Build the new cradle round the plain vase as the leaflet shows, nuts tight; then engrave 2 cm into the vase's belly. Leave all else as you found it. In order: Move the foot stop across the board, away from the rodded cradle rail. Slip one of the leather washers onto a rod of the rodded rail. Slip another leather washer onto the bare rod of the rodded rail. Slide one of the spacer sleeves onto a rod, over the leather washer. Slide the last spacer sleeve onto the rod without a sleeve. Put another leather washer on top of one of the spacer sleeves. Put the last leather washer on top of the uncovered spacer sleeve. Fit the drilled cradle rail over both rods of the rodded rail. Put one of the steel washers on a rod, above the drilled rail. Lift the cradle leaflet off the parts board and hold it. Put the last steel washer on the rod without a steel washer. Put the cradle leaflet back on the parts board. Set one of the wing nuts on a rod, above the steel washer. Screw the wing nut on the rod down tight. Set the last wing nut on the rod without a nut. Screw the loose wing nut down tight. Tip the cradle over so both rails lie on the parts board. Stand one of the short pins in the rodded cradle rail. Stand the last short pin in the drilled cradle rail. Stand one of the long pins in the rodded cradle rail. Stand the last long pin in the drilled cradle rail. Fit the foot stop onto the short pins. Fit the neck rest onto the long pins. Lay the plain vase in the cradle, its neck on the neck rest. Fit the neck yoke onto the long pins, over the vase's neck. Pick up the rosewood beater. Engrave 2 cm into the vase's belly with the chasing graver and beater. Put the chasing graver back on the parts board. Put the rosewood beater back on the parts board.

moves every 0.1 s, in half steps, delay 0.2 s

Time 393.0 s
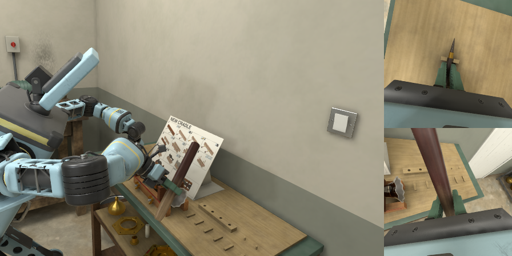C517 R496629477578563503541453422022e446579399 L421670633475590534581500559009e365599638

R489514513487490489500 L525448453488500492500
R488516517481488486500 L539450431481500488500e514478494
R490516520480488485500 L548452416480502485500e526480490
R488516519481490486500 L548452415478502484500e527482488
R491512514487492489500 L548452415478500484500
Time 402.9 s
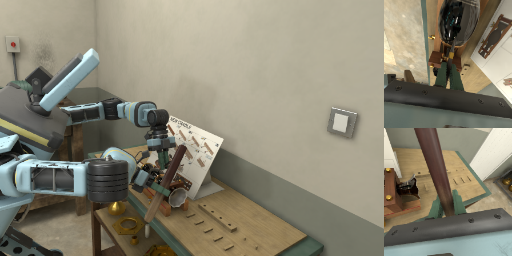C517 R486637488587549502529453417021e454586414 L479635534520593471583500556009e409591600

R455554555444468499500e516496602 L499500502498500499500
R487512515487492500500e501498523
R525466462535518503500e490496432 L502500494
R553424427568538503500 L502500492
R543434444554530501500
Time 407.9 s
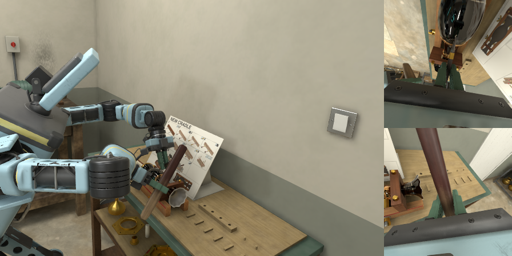C517 R485635490587550502528454416022e454585416 L479635534527588460583500556009e406596606

R494506506494496500500 L499500504497500497500
R468542542458474499500 L499500504496500499500
R443572574425456499500
R457556558442466498500
R489512515485492500500
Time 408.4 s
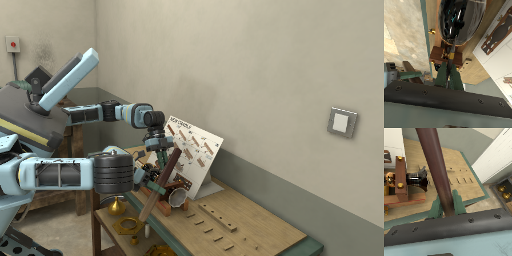C517 R480641495587550503538438432022e455585421 L479635534528587459583500556009e405596607

R525462462537518503500 L502500494
R550424428571538502500 L502502492
R542438442554530501500
R515474480521510500500
hold
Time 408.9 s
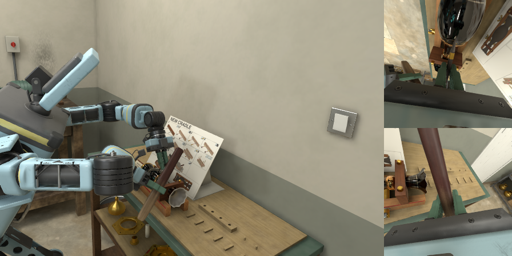C517 R483636490587549502530450419022e455586420 L479636534528587459583500556009e405596607

hold
R501500498 L499500502497500497500
R496506505494498500500e503494518 L497498501493500496500
R471542545458478499500e517492579 L497498501495500496500
R447574580425458497500e523498639
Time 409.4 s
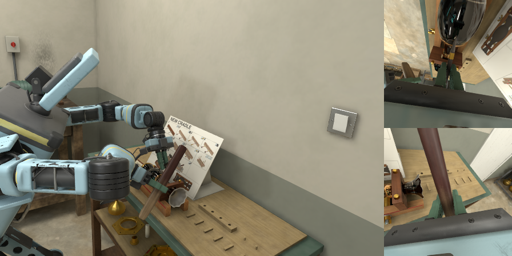C517 R484635489587550503530453417022e454585415 L479635535529586457583500556009e405597608

R458558560442468496500e514504607
R489512515488492498500e500498525
R523464461537518503500 Le499502502
R550424428570538504500 L502500492
R543436444554530501500 L503496497
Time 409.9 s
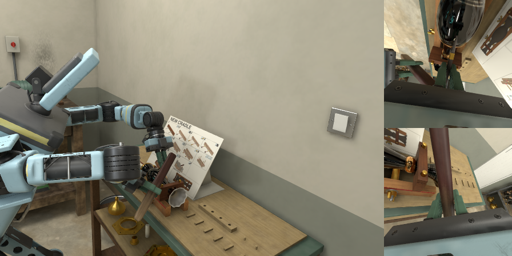C517 R477645500587549502541430441022e457585435 L478636535529585456583500556009e404598609

R514482477
R502496501503502499500
R499498502500500500500
hold
hold
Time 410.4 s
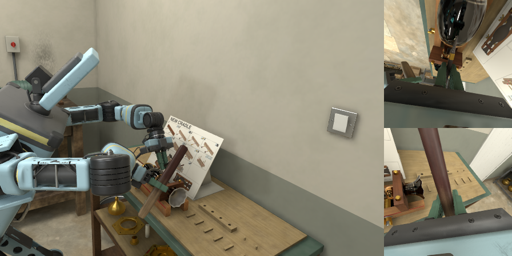C517 R484634491587549502528453416022e454584417 L479636535530585456583500556009e404597609

hold
hold
R496498501 L498494499493500496500
R491496501 L499490497486500491500
L498494499488500492500
R497498501 L498502499
